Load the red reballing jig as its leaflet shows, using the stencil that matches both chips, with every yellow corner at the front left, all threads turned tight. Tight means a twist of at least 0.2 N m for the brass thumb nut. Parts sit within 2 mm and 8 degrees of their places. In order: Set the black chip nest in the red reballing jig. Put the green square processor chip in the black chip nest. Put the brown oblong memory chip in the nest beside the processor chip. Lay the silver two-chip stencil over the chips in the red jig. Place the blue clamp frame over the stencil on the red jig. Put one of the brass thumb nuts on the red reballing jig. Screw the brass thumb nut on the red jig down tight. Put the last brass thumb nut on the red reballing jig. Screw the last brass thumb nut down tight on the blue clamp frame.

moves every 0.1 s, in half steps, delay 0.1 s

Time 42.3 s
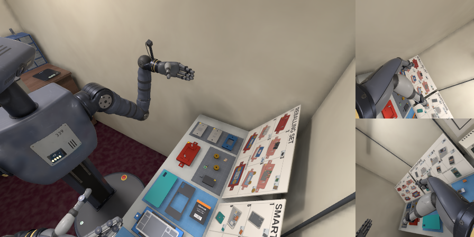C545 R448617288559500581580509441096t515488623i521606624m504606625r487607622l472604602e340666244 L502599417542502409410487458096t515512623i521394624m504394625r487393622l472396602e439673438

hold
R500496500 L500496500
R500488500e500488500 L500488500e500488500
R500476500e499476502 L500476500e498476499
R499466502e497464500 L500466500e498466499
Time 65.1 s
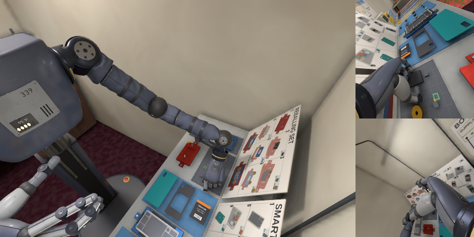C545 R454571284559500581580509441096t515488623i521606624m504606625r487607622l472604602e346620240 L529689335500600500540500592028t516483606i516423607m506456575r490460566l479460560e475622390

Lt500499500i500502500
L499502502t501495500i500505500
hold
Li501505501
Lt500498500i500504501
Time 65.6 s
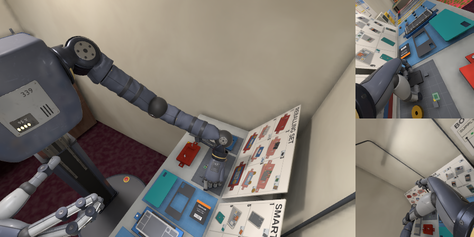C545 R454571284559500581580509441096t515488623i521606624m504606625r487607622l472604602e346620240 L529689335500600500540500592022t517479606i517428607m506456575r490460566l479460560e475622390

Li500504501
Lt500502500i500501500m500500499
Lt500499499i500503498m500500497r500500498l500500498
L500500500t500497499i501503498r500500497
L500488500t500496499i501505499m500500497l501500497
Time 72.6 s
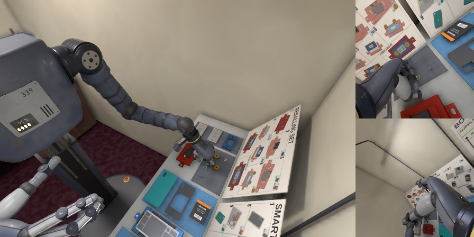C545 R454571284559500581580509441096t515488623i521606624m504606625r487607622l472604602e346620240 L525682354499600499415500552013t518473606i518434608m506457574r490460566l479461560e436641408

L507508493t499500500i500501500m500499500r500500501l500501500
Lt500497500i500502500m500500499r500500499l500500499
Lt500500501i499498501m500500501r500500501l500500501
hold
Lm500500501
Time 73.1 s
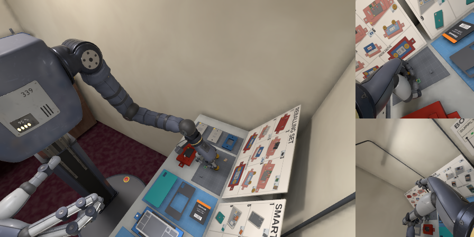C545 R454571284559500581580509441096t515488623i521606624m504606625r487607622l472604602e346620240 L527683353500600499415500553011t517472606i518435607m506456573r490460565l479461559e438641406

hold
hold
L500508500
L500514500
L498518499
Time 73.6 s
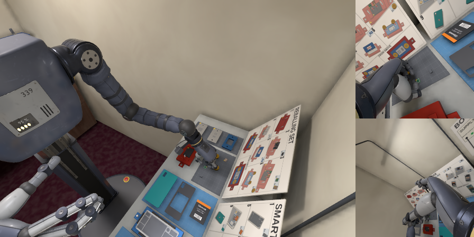C545 R454571284559500581580509441096t515488623i521606624m504606625r487607622l472604602e346620240 L527685353500600499415500553012t517472607i517434608m506456574r490460566l479461560e438641406

L498520499
L500518500
L500512500
L500508500
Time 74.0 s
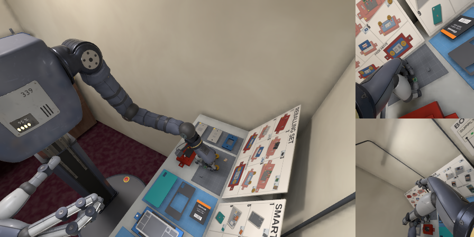C545 R454571284559500581580509441096t515488623i521606624m504606625r487607622l472604602e346620240 L527688353500600499415500553012t517472607i517434608m506456574r490460566l479461560e437641406

L500504500501500498500
hold
hold
Lt500496500i500504500
Lt500495500
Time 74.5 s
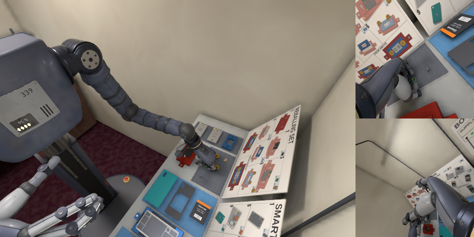C545 R454571284559500581580509441096t515488623i521606624m504606625r487607622l472604602e346620240 L527689353501600500415501553012t517472607i517434607m506456574r490460566l479461560e437641405

Li500505500
Lt500497500i500505500
hold
Lt500498500i500505500
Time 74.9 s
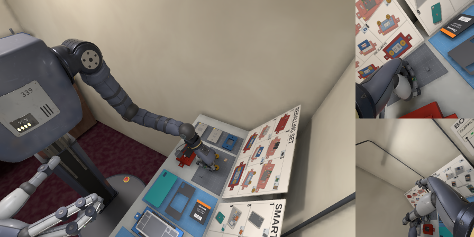C545 R454571284559500581580509441096t515488623i521606624m504606625r487607622l472604602e346620240 L527689353501600500415501553004t517468607i518439608m506456574r490460566l479461560e437641405

Lt501500500i500501500
Lt500500499i500502499m500500499l500500499
Lt501498498i501503498m500500497r500500497l500500497
Lt500498498l501500497
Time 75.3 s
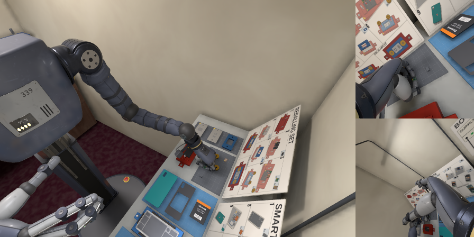C545 R454571284559500581580509441096t515488623i521606624m504606625r487607622l472604602e346620240 L527689353501600500415501553003t518467607i518441608m506456574r490460566l479461560e437641405

Lt500496498i501504498m500500497r500500497
Lm500500497r500500497l501499498
Lm500500497l500500498
L500500500m500500497r500500497l500500498
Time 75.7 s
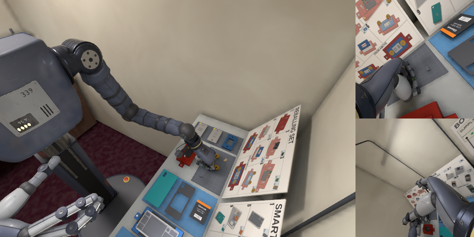C545 R454571284559500581580509441096t515488623i521606624m504606625r487607622l472604602e346620240 L527689353501600500415501553003t518467606i519441608m506456570r490460562l479460556e437641405

L500490500500498500500m500500497r500499497l500500498
L501478498500494500500
L503474490500482500500m500499498l500499498
L505478479500470500500e493506461
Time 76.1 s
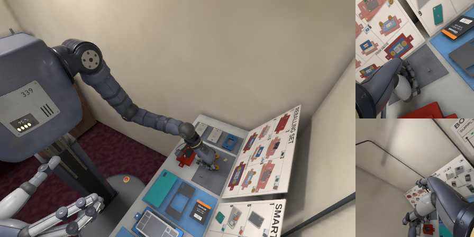C545 R454571284559500581580509441096t515488623i521606624m504606625r487607622l472604602e346620240 L527687353501600500414501551003t518467606i519441608m506456566r490459559l479460554e437641405

L508486471500458500500m500499499r499499499l500499499e502504460
L509492467500450500500e510502458
L510496465500448500500e514500456
L511500466500448500500e520496455
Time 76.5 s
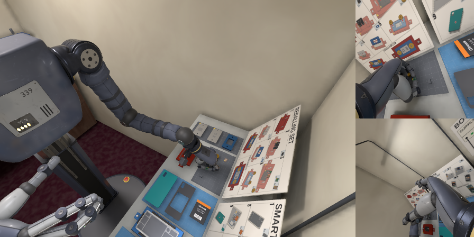C545 R454571283559500581580509441096t515488623i521606624m504606625r487607622l472604602e346620240 L528684347500600499403500523004t518467606i519441608m506455565r490458558l478459552e437642396

L510506473500452500500e527492465
L506510475500460500500e529492476
L506514482500470500500e524494480
L505516489500480500500e516494484
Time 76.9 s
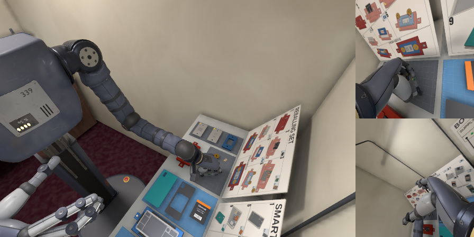C545 R454571283559500581580509441096t515488623i521606624m504606625r487607622l472604602e346620240 L530685340500600499401500487004t518467606i519441608m506455565r490458558l478459552e442641389

L502516494500490500500e512494494
L498514499e509496504
L500510500e510498510
L500506500500500500500t500497499i500503499e510498510
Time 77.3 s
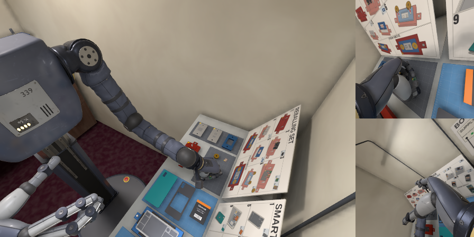C545 R454571284559500581580509441096t515488623i521606624m504606625r487607622l472604602e346620240 L531688339501600500402500478004t518467606i519441608m506455565r490458558l478459552e445640387

Lt500499500i500501500e508498506
Lt500501500i500499500
L500500500t500502500i500498500
Lt500504501i500496500
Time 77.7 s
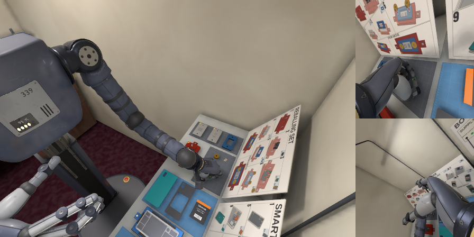C545 R454571284559500581580509441096t515488623i521606624m504606625r487607622l472604602e346620240 L531689339501600500403500478004t518467607i518441608m506455565r490458558l478459552e447640389

Lt500505501i499494500m500501503r500500502l500501502
Lt500503500i499495500m500501505l501502503
Lt500502500m500501507r500501506l501503503
Lt500501499m500500506l501502503
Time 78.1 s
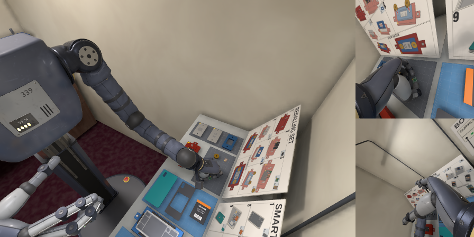C545 R454571284559500581580509441096t515488623i521606624m504606625r487607622l472604602e346620240 L531689339501600500402500478011t518472607i518435608m506456568r490459559l478460554e447640389

Lt500500499m500500504r500501505l500500502
Lr500500502l500500502
Lr500500502
Ll501500502
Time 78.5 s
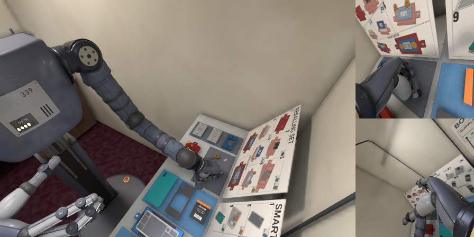C545 R454571284559500581580509441096t515488623i521606624m504606625r487607622l472604602e346620240 L531689339500600500402500478011t518472606i517434608m506456574r490460565l478462558e447640389

hold
L500496500500506500500l500499501
L500494500500514500500m500500501l500499501
L500490500500524500500
L500488500500534500500
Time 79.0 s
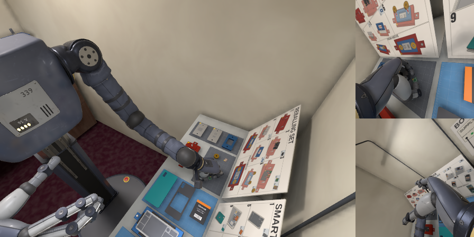C545 R454571283559500581580509441096t515488623i521606624m504606625r487607622l472604602e346620240 L531688339500600500401500483011t518472606i517434608m506456574r490460566l479461559e447640390

L499488502500546500500
L499488502500554500500
L502488501500556500500
L500490500499556502500
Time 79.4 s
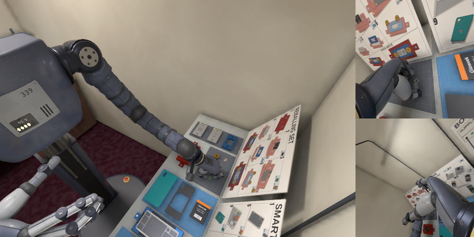C545 R454571284559500581580509441096t515488623i521606624m504606625r487607622l472604602e346620240 L531686339501600500401501516011t518472606i517434608m506456574r490460566l479461560e449638400

L499492502497556500500
L500494503497556500500
L502496501500556500500
L500496500500556500500
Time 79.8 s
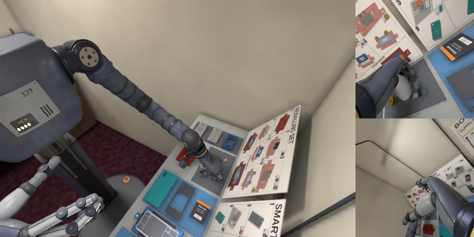C545 R454571284559500581580509441096t515488623i521606624m504606625r487607622l472604602e346620240 L531684339501600500417501555011t518472606i517434608m506456574r490460566l479461560e456632412

L500498500499556502500
L502498501499556502500
L502498501499550502500
L502498501497544500500
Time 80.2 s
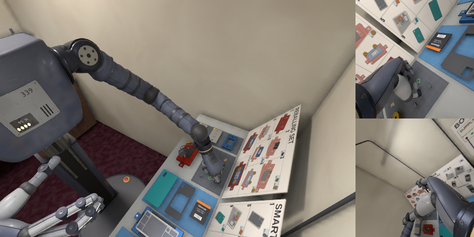C545 R454571284559500581580509441096t515488623i521606624m504606625r487607622l472604602e346620240 L531684339500600500447500585011t518472606i517434608m506456574r490460566l479461560e466624418

L499500502499534502500
L500498500500524500500
L498500499500518500500
L500500500500512500500
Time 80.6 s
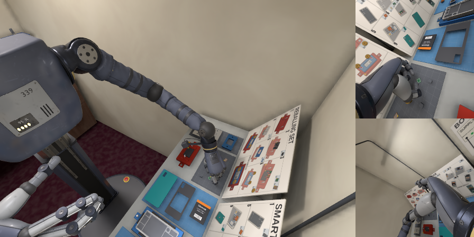C545 R454571284559500581580509441096t515488623i521606624m504606625r487607622l472604602e346620240 L531683339500600500472500596011t518472606i517434608m506456574r490460566l479461560e470621417

hold
hold
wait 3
L500506500
L500514500
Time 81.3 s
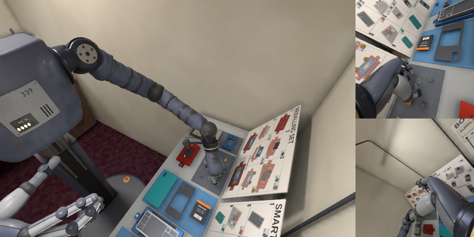C545 R454571284559500581580509441096t515488623i521606624m504606625r487607622l472604602e346620240 L531683339500600500477500597011t518472606i517434608m506456574r490460566l479461560e471621416

L499518502
L499518502
L499516502
L500512500
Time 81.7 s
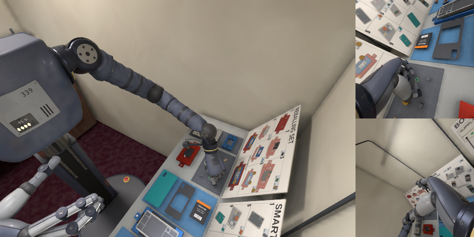C545 R454571284559500581580509441096t515488623i521606624m504606625r487607622l472604602e346620240 L531687339500600500477500597011t518472606i517434608m506456574r490460566l479461560e470622415

L500508500
L500504500
L498502499
hold
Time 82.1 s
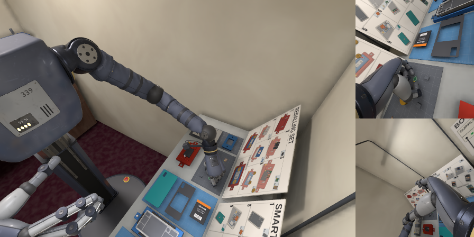C545 R454571284559500581580509441096t515488623i521606624m504606625r487607622l472604602e346620240 L531689339500600500477500597011t518472606i517434608m506456574r490460566l479461560e470622414

hold
Lt500496500i501504500
Lt500495500i501505500
hold
Li500505500
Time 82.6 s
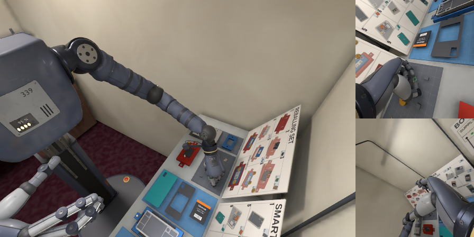C545 R454571284559500581580509441096t515488623i521606624m504606625r487607622l472604602e346620240 L530689339500600499477501597007t518469606i518437608m506456574r490460566l479461560e470622414

Li500505500
Lt500498500i500505500
Lt500501500i500501500
Lt500498498i500502498m500500498r500500498l500500498
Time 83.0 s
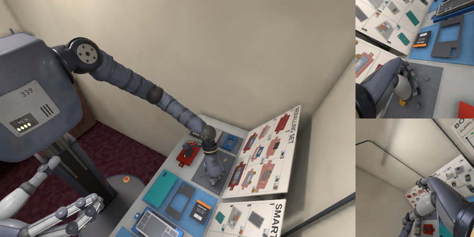C545 R454571284559500581580509441096t515488623i521606624m504606625r487607622l472604602e346620240 L530689339500600499477501597003t518468607i518442608m506456574r490460566l479461560e470622414

Lt500497498m500500497r500500497
Lt501495498i501504498m500500497l501500497
Lm500500497r500500497
Lt500497498m500500497r500500497l501499498
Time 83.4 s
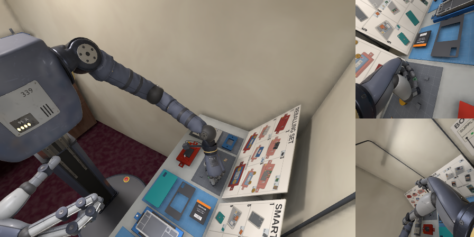C545 R454571284559500581580509441096t515488623i521606624m504606625r487607622l472604602e346620240 L530689339500600500477500597003t518467606i518441608m507456572r490460563l478461557e470622414

Lm500500497l500500498
L500498500m500500497r500500497l500500498
L500488500m500500497l500500498
L499474504500498500500
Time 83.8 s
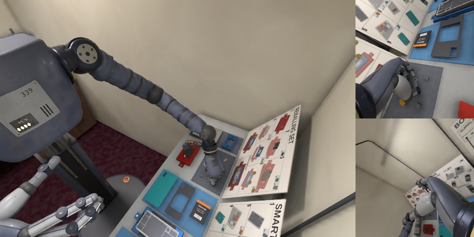C545 R454571284559500581580509441096t515488623i521606624m504606625r487607622l472604602e346620240 L530689339500600500477500597003t518467606i519441608m507456568r490460560l479460555e470622414

L491466516500490500500m500499497r500499498l500499498
L484464530500482500500
L476472541500474500500
L470484552500468500500r500498499
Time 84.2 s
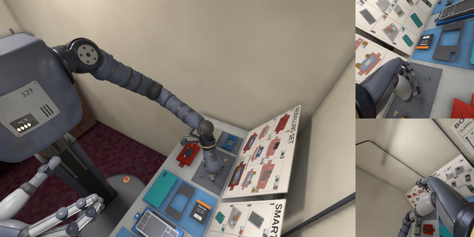C545 R454571283559500581580509441096t515488623i521606624m504606625r487607622l472604602e346620240 L529682343500600500470500595003t518467606i519441608m507455565r490459558l478459553e468620421

L467494557499466502500
L468498556499466502500
L467500553500466500500
L468500556500464500500
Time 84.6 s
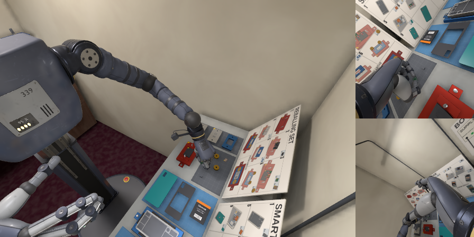C545 R454571284559500581580509441096t515488623i521606624m504606625r487607622l472604602e346620240 L522680354500600499447501585003t518467606i519441608m507455564r490457557l478459552e460618436

L467500557500464500500
L466502555502466501500
L470506550502470501500
L474508543500472500500
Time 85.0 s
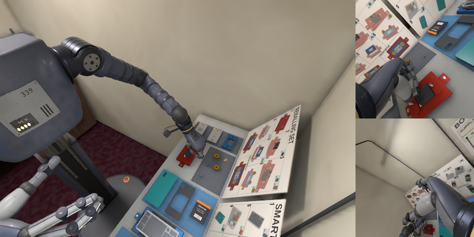C545 R454571284559500581580509441096t515488623i521606624m504606625r487607622l472604602e346620240 L514680367500600499426501568003t518467606i519441608m507455564r490457557l478459552e447617445

L481512533500478500500
L487516525502486501500
L494516513502492501500
L498516503
